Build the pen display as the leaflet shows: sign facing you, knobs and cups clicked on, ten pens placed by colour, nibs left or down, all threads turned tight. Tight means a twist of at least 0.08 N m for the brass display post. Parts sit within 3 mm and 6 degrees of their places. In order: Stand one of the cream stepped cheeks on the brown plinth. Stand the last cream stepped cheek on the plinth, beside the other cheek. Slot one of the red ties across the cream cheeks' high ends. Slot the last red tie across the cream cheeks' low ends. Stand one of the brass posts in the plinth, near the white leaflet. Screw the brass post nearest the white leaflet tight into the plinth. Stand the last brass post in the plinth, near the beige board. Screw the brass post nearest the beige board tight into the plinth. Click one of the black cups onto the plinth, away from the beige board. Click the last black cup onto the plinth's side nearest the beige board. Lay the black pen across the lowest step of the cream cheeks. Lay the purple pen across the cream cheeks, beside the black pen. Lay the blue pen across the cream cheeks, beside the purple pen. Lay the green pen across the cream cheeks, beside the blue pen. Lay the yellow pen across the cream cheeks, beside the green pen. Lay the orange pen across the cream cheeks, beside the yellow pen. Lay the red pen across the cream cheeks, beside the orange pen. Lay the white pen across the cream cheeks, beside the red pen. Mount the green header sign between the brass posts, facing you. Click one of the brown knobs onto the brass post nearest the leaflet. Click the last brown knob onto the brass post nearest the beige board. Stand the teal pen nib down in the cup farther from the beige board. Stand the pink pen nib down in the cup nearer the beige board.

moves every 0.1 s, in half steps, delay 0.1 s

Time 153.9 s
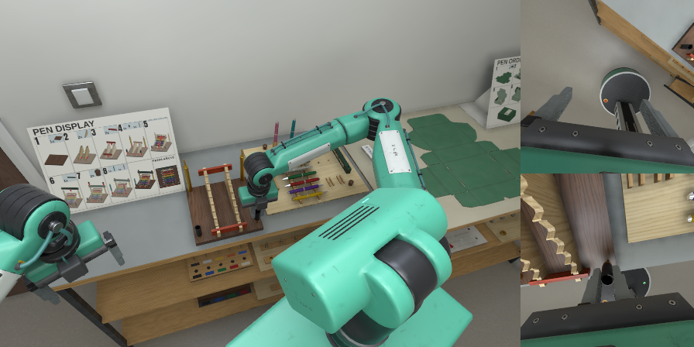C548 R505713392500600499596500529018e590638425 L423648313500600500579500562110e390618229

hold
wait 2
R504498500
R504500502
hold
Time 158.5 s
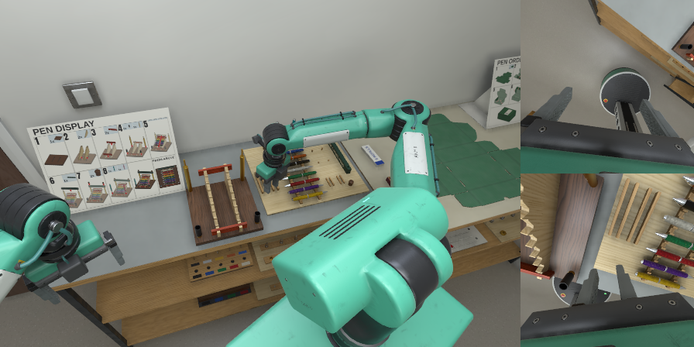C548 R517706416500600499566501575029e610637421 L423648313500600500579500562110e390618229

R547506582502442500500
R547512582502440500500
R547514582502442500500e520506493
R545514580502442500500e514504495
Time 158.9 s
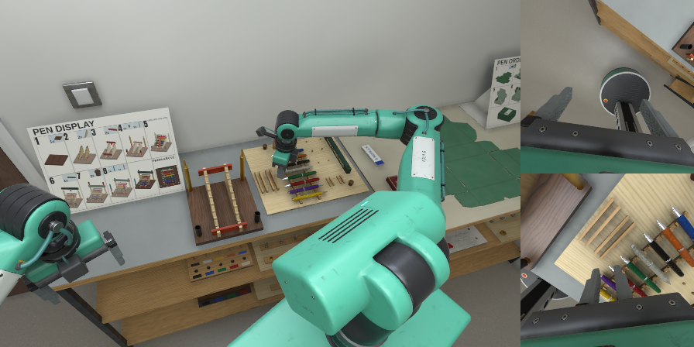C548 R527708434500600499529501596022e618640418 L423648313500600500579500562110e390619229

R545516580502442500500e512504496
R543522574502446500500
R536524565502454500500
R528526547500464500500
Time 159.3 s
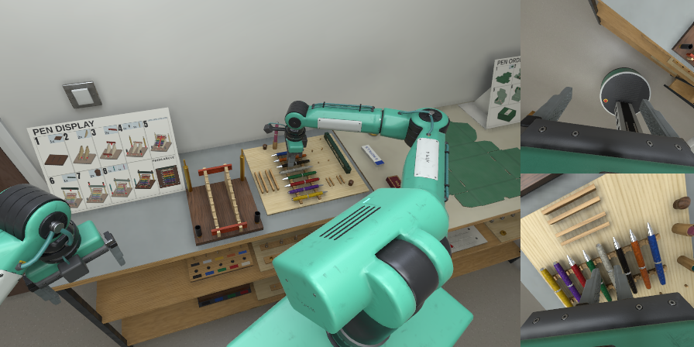C548 R536712451500600499488501599022e621641417 L423648313500600500579500562110e390618229

R517526527500480500500
R506520510502492500500
R502510500
hold
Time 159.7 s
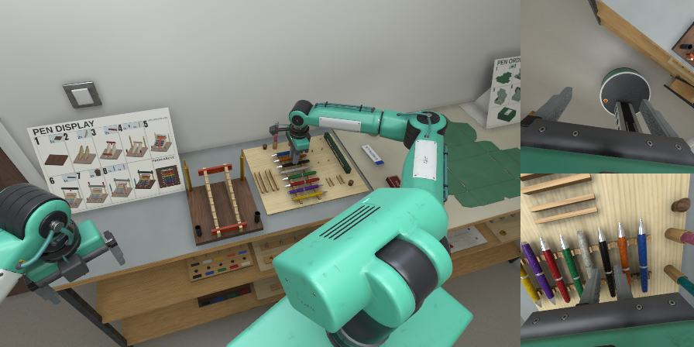C548 R540717459500600499472501596022e621643417 L423648313500600500579500562110e390618229

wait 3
R500498498
hold
hold
R500510498
R500520498
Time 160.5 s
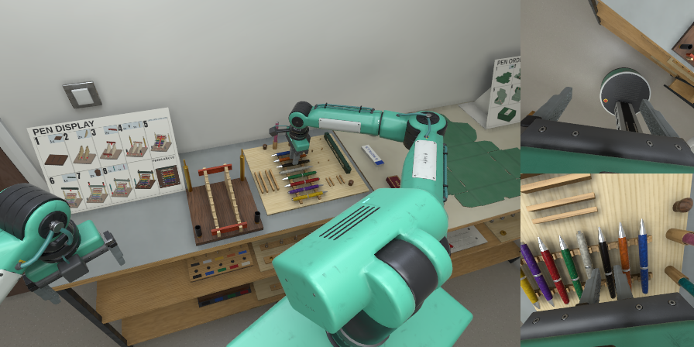C548 R540718459500600500471500596022e621643417 L423648313500600500579500562110e390618229

R500524498
R500522498
R500514498
R500506498
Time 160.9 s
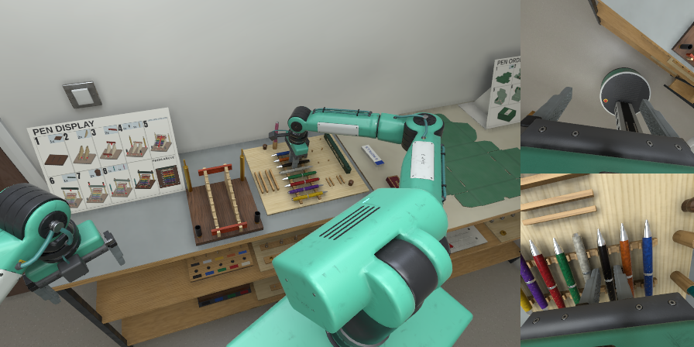C548 R539723458500600500471501596022e621645418 L423648313500600500579500562110e390618229

hold
hold
R500498498500500500487
hold
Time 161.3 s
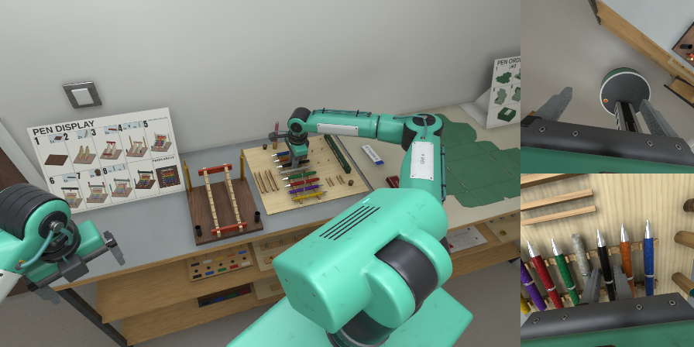C548 R539724458500600500471500596022e620645418 L423648313500600500579500562110e390618229

hold
hold
R502494498
R500476496500500500496
R492456488500500500504e496480500
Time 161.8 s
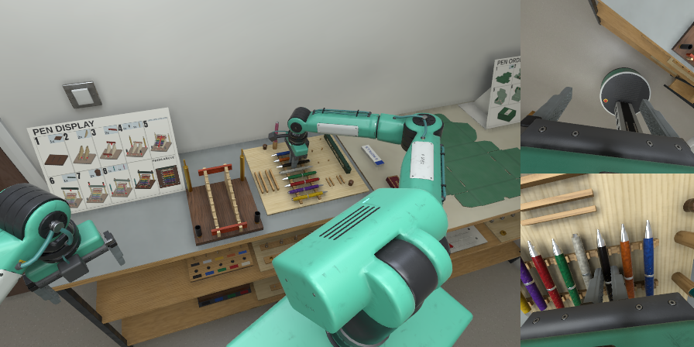C548 R539723458500600500471501596013e620645418 L423648313500600500579500562110e390618229

R473446467498500500500
R454444444496500498500
R441452428496500498500
R435458422496500498500
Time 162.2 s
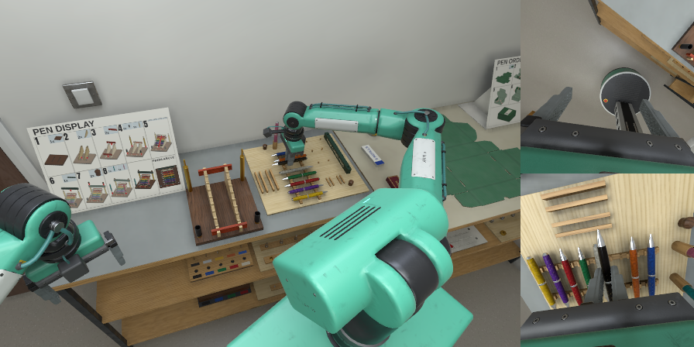C548 R533713450501600498471502596013e619641418 L423648313500600500579500562110e390618229

R435466420494500498500e453486516
R431470419494500498500e449484516
R431474417494500500500e441488516
R431478419494500500500e440488514
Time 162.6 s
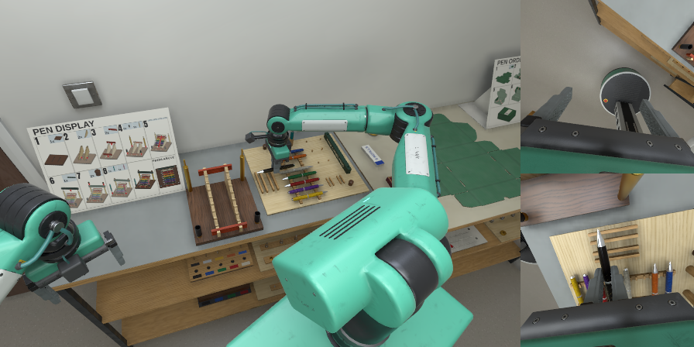C548 R519706434502600495471505596013e610638421 L423648313500600500579500562110e390618229

R431480417494500498500
R431484417494500498500
R431486417494500500500
R433490416494500500500e420492507
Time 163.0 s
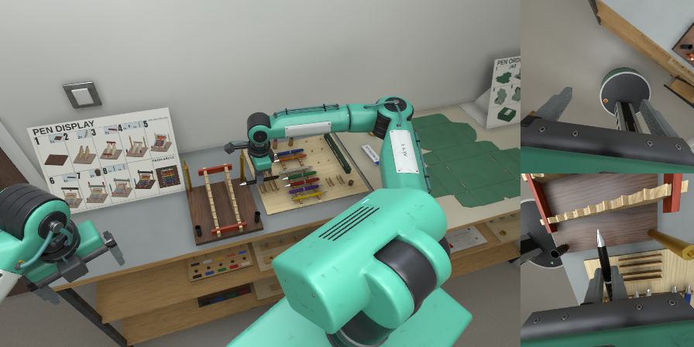C548 R506703419503600491472509595013e597636424 L423648313500600500579500562110e390618229

R431494417494500498500
R431500419
R431510419494500500500
R439522424494500500500e418510495
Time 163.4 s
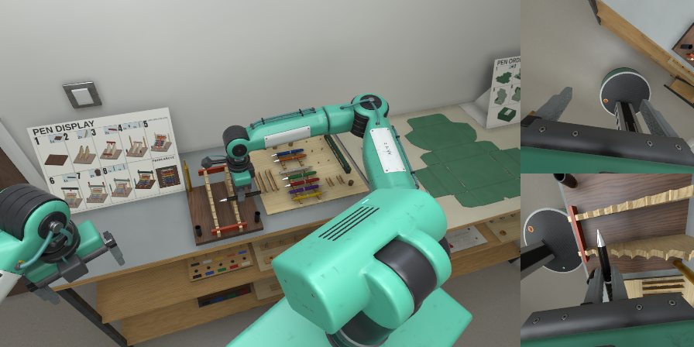C548 R489702399505599488472513595013e580635425 L423648312500600500579500562110e390618229

R456538444e434520494
R473546465498500500500e456524496
R489546482
R498534496
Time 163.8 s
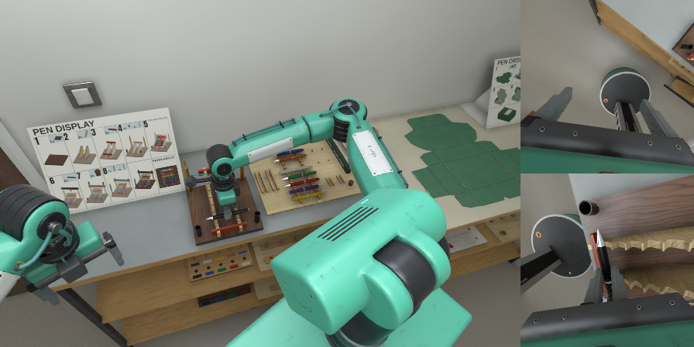C548 R481711388505599485472516595013e567639424 L423648312500600500579500562110e390618229

R502518500
hold
hold
hold
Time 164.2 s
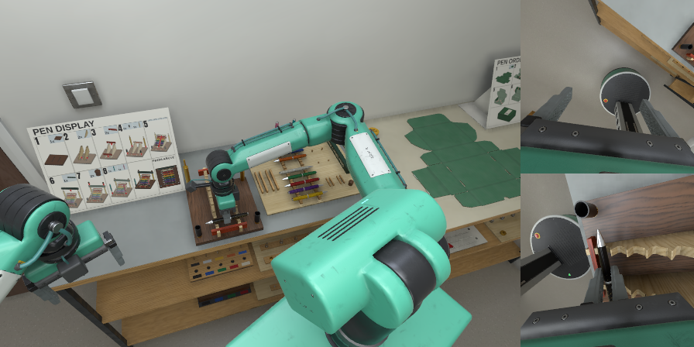C548 R480714388505599485472516595013e565641424 L423648312500600500579500562110e390618229

hold
hold
R504498502
hold
R504498500
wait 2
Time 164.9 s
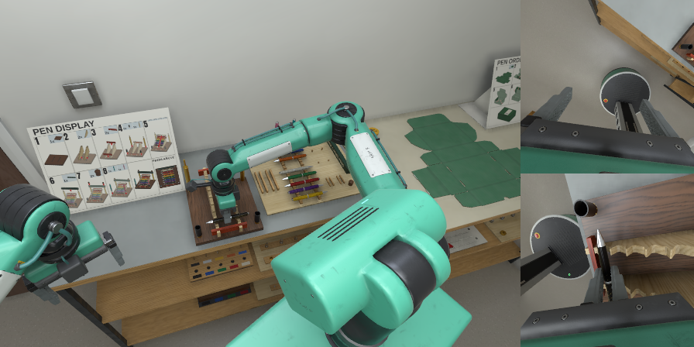C548 R481714389505599485472516595013e566641424 L423648312500600500579500562110e390618229

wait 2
R502500498
R502502498
R502504498
R502506500
R502508500
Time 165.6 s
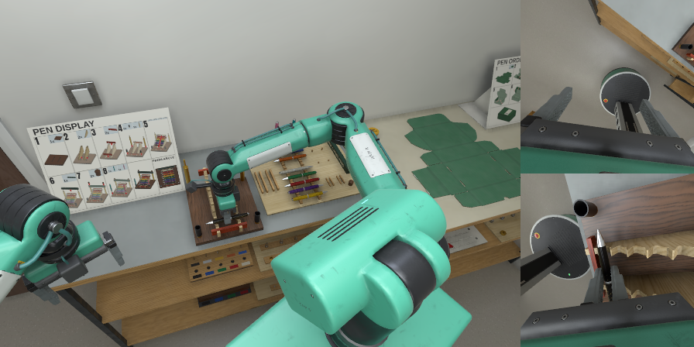C548 R481715388505599485472516595013e566642424 L423648312500600500579500562110e390618229

R502510500
R502510500
hold
hold
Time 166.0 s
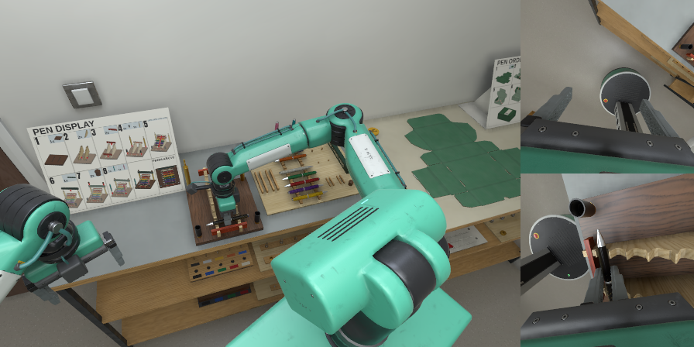C548 R481717388505599485472516595013e565643424 L423648312500600500579500562110e390618229

hold
R502500500500500500510
R502500500500500500505
hold
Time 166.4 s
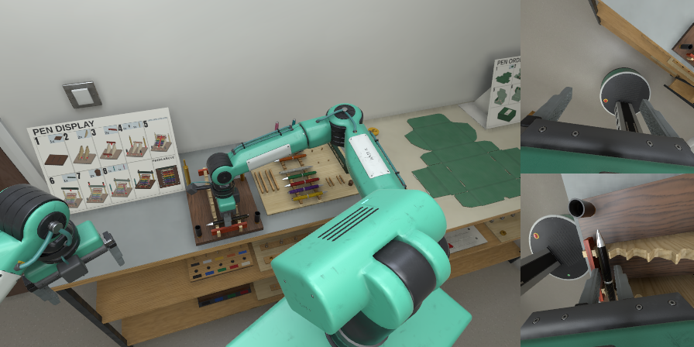C548 R481717389505599485472516595023e565643424 L423648312500600500579500562110e390618229

R502498498
R502484498
R504462500
R514448505500516500500
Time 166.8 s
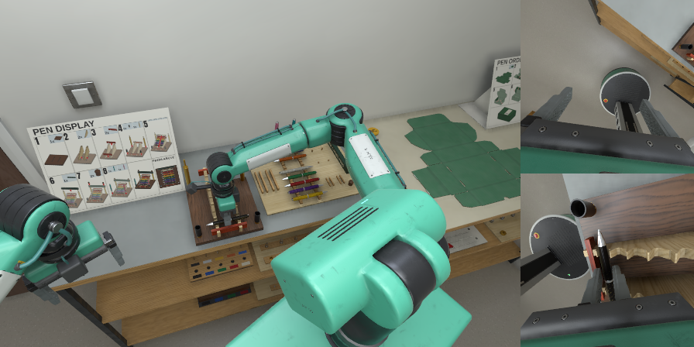C548 R481717388505599485472516595018e565643424 L423648312500600500579500562110e390618229

R533452517502542500500e550472506
R549464526504562500504e566474506
R557478530504570500500e574480503
R557488532502574500500
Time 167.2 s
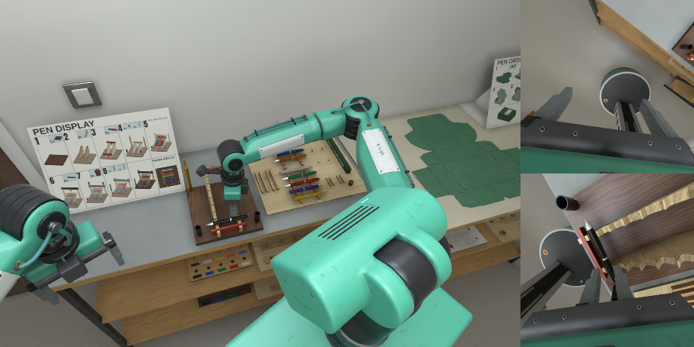C548 R486707392501599486497514599022e574637425 L423648312500600500579500562110e390618229

R555490532502574500500
R555494532502572498500
R557496532504572498500
R557498530504572498500e566494492
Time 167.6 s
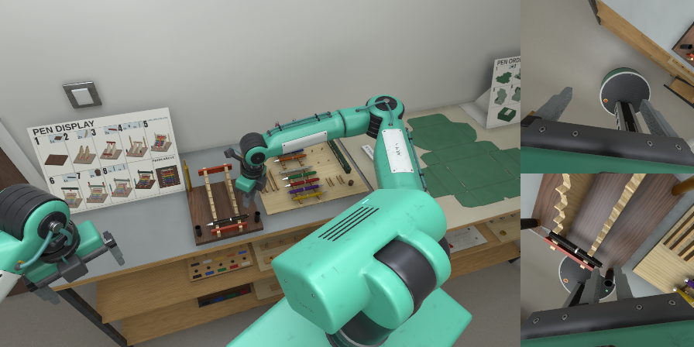C548 R499705400494599490554512583022e591636424 L423648312500600500579500562110e390618229

R557498532502574498500e564494490
R557498532502574496500e556494488
R559502530502572496500
R557502530502572496500
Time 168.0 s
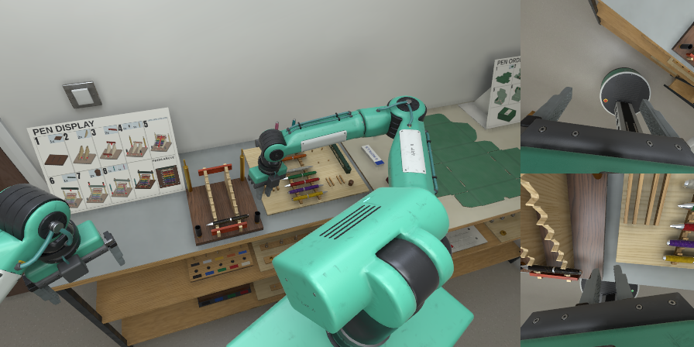C548 R511706406492600496589509544022e605635422 L423648312500600500579500562110e390618229

R557502532500574496500
R559504532500574496500
R559506532500574496500e547504482
R559508530500572496500e541504482
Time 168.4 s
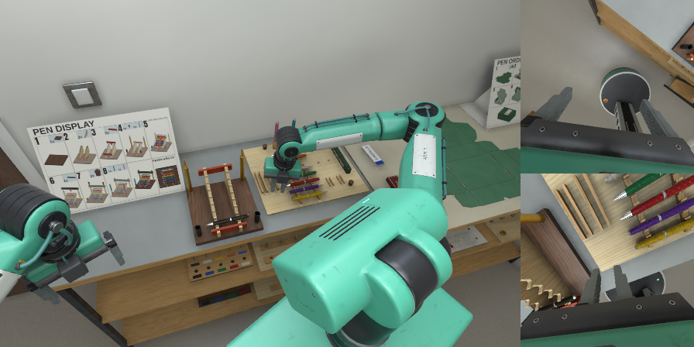C548 R523706413494600500600506493022e617636419 L423648313500600500579500562110e390618229

R559508530500572496500e545508480
R559510528498574496500e541510480
R559510528498574496500e543508478
R559512528498572496500e535510481
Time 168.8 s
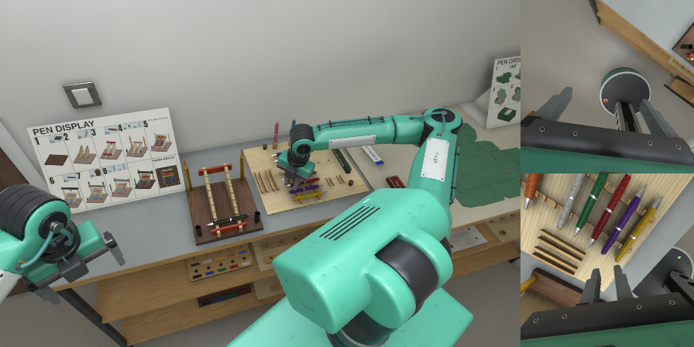C548 R535709420497600501582503443022e627638414 L423648313500600500579500562110e390618229

R557516528498572496500e535512481
R553520526498568498500
R547526522498558498500
R535526517498542498500
